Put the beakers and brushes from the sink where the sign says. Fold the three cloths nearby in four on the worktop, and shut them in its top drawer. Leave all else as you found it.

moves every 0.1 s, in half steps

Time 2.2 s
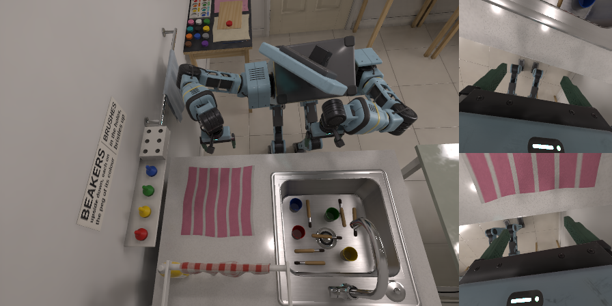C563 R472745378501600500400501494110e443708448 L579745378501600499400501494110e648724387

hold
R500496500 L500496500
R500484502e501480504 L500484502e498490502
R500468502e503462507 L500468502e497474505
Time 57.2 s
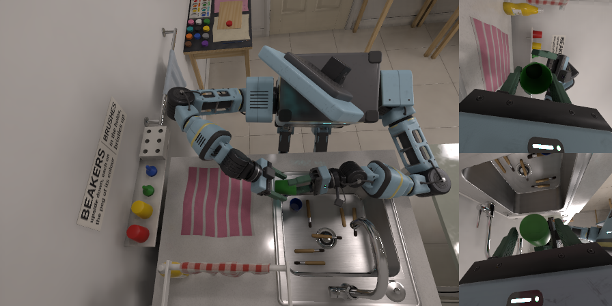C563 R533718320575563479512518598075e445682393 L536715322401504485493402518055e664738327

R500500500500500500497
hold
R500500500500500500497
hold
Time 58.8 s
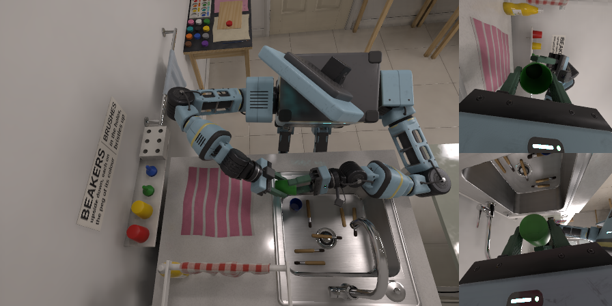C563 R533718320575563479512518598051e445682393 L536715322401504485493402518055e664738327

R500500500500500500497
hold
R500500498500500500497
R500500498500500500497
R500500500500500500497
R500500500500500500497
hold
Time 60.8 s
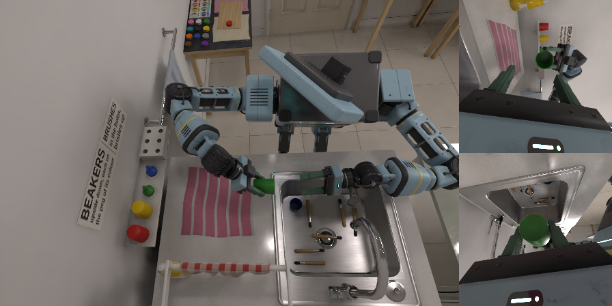C563 R514717322564574481507519598050e442684400 L548718324401511492487405527080e678725331

R454490503501498525500 L504522501488514487500
R460490504501498523500 L503520503488512487500
R456490503499498522500 L505520497486510487500
R450488504499498524500 L505524497485512485500
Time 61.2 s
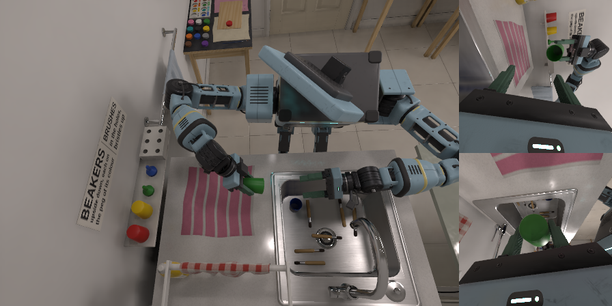C563 R503714323549585482502520598050e444681401 L549723323402522500480410539080e679708331

R446486503500498527500 L504530501485516483500
R440484504502498531500 L505530503483518482500
R434484504501498535500 L506532501481520482500
R431480506501496535500e509482504 L505534503481520482500
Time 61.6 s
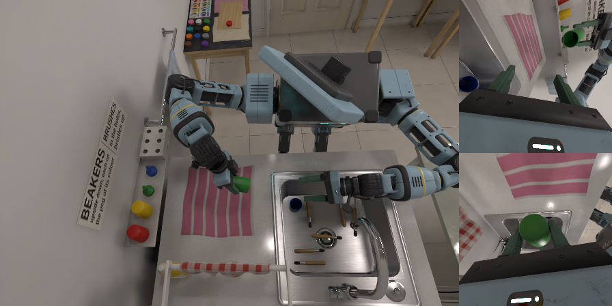C563 R490711324528594483495519598050e446676403 L550730324407535509475419553080e678717330

R432480504501496535500e508486502 L506534501481520482500
R432480504501498535500 L506534499480518479500
R432480504501498535500 L508532500480518479500
R429480505501496535500 L508532500479518481500
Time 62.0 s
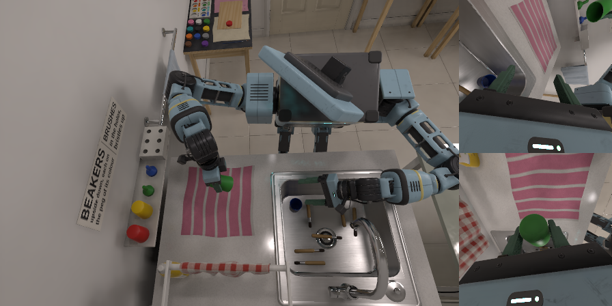C563 R475707324504599484489517598050e448673403 L551737324415550516472432568080e674718329

R429480505499496535500 L509534498481520482500
R427482507499496535500 L507534497482520480500
R424486510501498535500 L506532499480518479500
R421488514501498535500 L509532498480518479500
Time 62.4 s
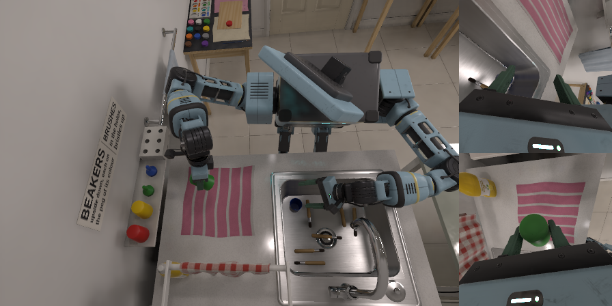C563 R461704326483597483483514598050e448671406 L553744323424563518474445579080e670717327

R421488516501498535500 L509534498482518480500
R419490516501496535500 L509534496479518481500e481482494
R419490516501496535500 L507534497479518481500e479482493
R419488516501496535500 L504538501482518480500e469482493
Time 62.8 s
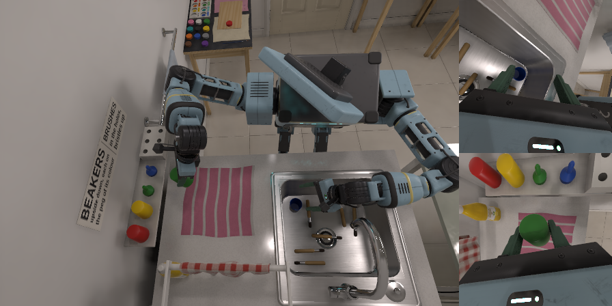C563 R443702329459590483477508597050e447674410 L555751323437575518478461589080e666714325

R421486516499498535500e483518521 L499542504482520480500
R421488514499498535500 L495548505479520481500
R421492514501498533500 L491556506480518479500
R423488506500498527500 L489550506479518481500
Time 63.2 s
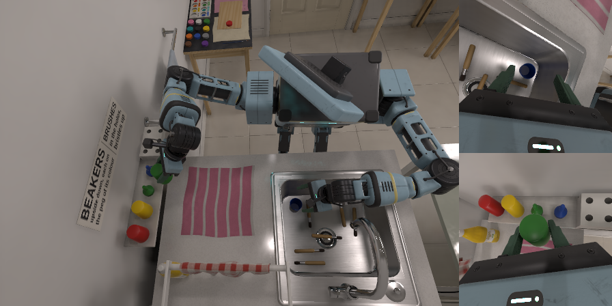C563 R426699332438576482474502597050e443678415 L554761324451586514487477596080e657712324

R427494499500498518500 L491552506479518481500
R429500487500498510500 L491552506479518481500
R433506480 L491552506482518480500e447490497
R441508479500500502500 L491554506483516482500
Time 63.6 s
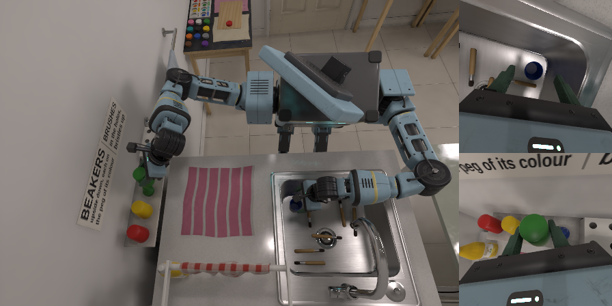C563 R409699330432571481473500596050e442681415 L551774325468594506500494600080e647711322

R452508484 L492558507485514485500
R473516490 L496568509490510490500
R491526496 L498572510
R498540498 L501568506498500500500e488530499
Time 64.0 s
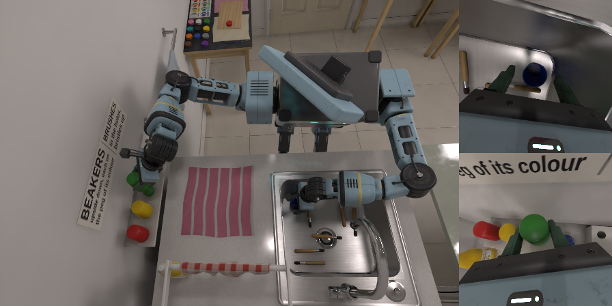C563 R403704328432571481473500596050e441683413 L550789327474597502505499600080e640716322

R500548500 L501558504
R500552500 L500542502
R502548500 L500528502
R502540500 L500514500
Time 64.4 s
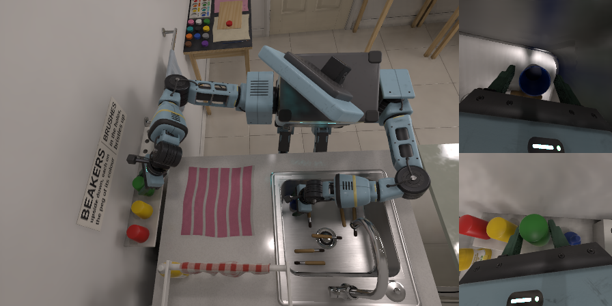C563 R404714328432570481473500596050e438689414 L550797327474597502505500600080e638721322

R500530500
R500522500
R498518502 L500500500
R498508502
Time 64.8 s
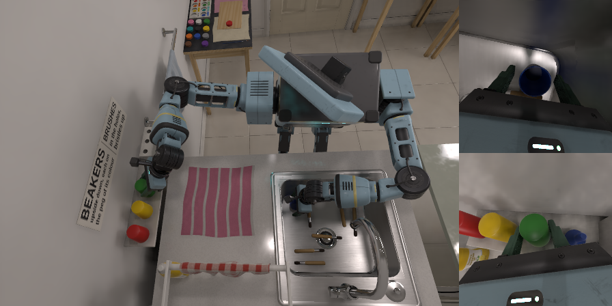C563 R404719327432570480473500596050e437692415 L551797327474597502505500600080e638721322

hold
R500500502
hold
R500500502500500500514 L500500500500502500497
hold
L500500500500500500500
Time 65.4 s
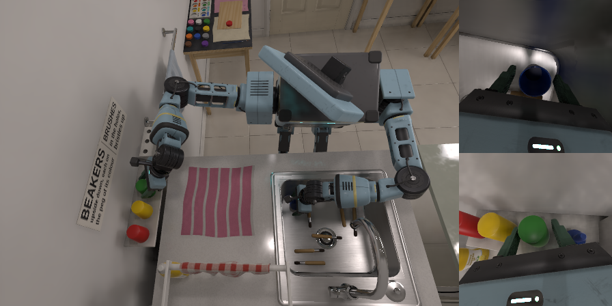C563 R403719328432570480473501596064e437692415 L550797327474597502506500600077e638721322

L500500500500500500497
hold
L500500500500500500497
hold
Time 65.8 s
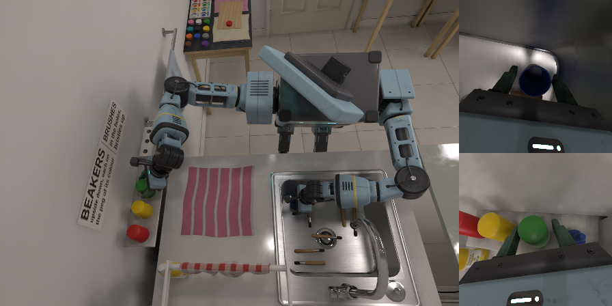C563 R404719328432570480473501596064e437692415 L550797327474597502506500600071e638721322

L500500500500500500497
hold
L500500500500500500497
hold
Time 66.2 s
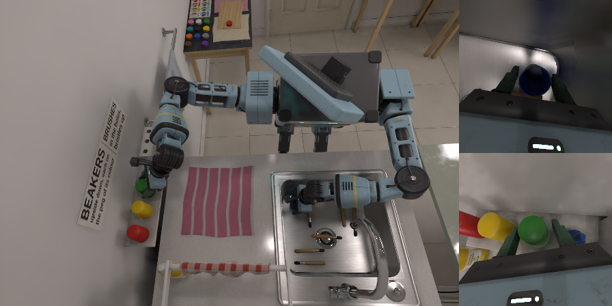C563 R404719328432570480473501596064e437692415 L550797327474597502506500600065e638721322

L500500500500500500497
hold
L500500500500500500497
hold
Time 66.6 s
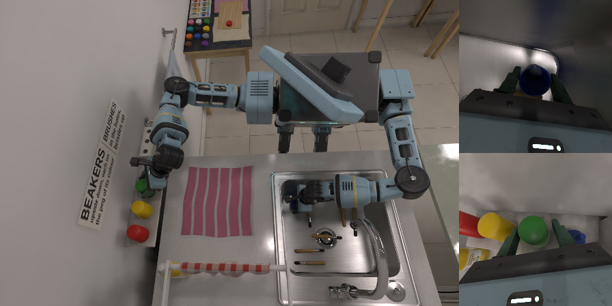C563 R404719328432570480473501596064e437692415 L550797327474597502506500600059e638721322

L500500500500500500497
hold
L500500500500500500497
hold
L500500500500500500497
L500500500500500500497
L500500500500500500497
L500500500500500500497
hold
L500500500500500500497
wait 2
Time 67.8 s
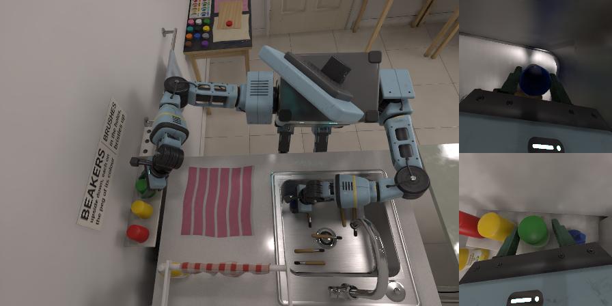C563 R404719328432570480473501596064e437692415 L550797327474597502506500600054e638721322

R509490504 L502482498
R521478507 L505460495
R537464510 L508436491
R548458512501502496500 L510420490502498500500e520452500
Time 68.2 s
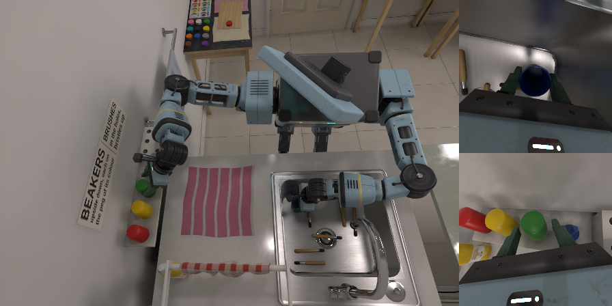C563 R409713329432571480473501596064e438690415 L552787326474596502506500600054e640717322

R560462509501502488500 L510416492505494505497e528454502
R567474504502502482500 L512420492510490510500e540470502
R574484497501502474500 L514424493515486515500e553486503
R580490497501502467500 L516428493519482518500e554490505
